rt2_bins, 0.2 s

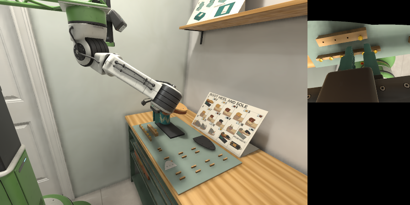R 685 70 925, 0 0 -100, 0 -100 0, 21. Base. Camera 287 -680 1365, 42 84 -35, 90 -44 2

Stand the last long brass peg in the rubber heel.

0 125 126 111 128 128 128 199 128 128 128
